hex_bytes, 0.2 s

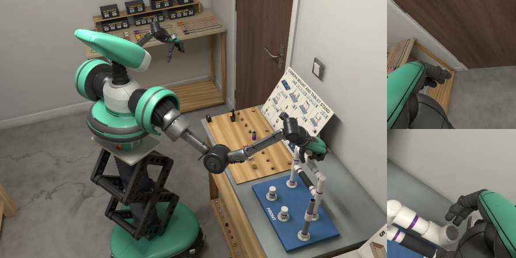R 380 1015 938, 2 100 0, 97 -2 23, 43, tips 15 18 124, 24 76 125, 6 76 125, -10 41 62, -21 39 57. L -167 991 1739, 0 100 0, -63 0 -77, 96, tips 15 12 123, 21 -106 124, 4 -106 125, -13 -107 122, -28 -104 102. Base. Camera 1298, -5 66 75, 100 7 0

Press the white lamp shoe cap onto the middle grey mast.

7FF8057AD8008008008C9800800800800800800800800800801806811800800800800800800800800800000800800800800800800800800800800800800800800800800800800
